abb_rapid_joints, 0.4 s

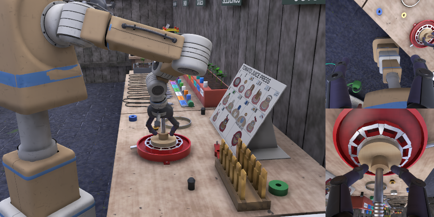R joints 67 53 -96 116 -47 -34 18, 381 -243 77, 37 21 -91, -50 86 0, 46, tips 0 -32 146, 0 31 146. L joints 143 -2 -126 80 -64 58 -102, 396 104 422, 0 0 -100, 0 -100 0, 126, tips 0 75 146, 0 -74 147. Torso joints 582. Base. Camera -453 -960 533, 72 62 -31, 65 -76 -2
T_ROB_R: MoveAbsJ [67.2,52.6,-96.3,116.3,-47.4,-34.3,17.9], vmax, fine, tool0;
T_ROB_R: g_MoveTo 46.1;
T_ROB_R: Set_thumb [0.0,-31.7,145.9];
T_ROB_R: Set_index [0.0,31.1,146.5];
T_ROB_L: MoveAbsJ [143.4,-1.7,-125.8,80.1,-64.2,58.1,-102.1], vmax, fine, tool0;
T_ROB_L: g_MoveTo 126.1;
T_ROB_L: Set_thumb [0.0,74.6,146.0];
T_ROB_L: Set_index [0.0,-74.0,146.6];
Set_torso [581.6];
Set_base [0.0,0.0,0.0];

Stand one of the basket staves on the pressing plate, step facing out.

T_ROB_R: MoveAbsJ [70.4,54.0,-94.9,120.3,-52.7,-33.1,22.6], vmax, fine, tool0;
T_ROB_R: g_MoveTo 23.4;
T_ROB_R: Set_thumb [0.0,-19.3,145.9];
T_ROB_R: Set_index [0.0,18.7,146.5];
T_ROB_L: MoveAbsJ [143.4,-1.7,-125.8,80.2,-64.3,58.1,-102.0], vmax, fine, tool0;
